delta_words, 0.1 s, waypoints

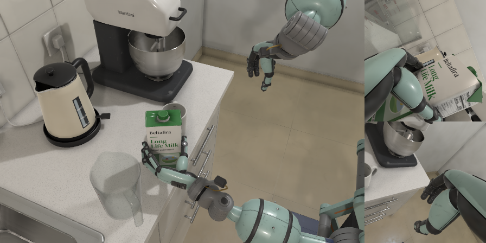R 203 513 659, 1 100 0, -26 0 97, 45, tips 15 17 124, 24 77 125, 6 77 125, -10 40 66. L -46 653 556, -22 -22 95, 98 -1 22, 90, tips 15 7 124, 20 -100 126, 3 -97 127, -13 -97 123. Camera 761, 0 71 70, 100 0 0

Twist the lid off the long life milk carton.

R right 0 tipaway 0t501501500i500500500m500500500r500500500 L right 0 tipaway 0 open 6t500506499i500494498m500490499r500492499
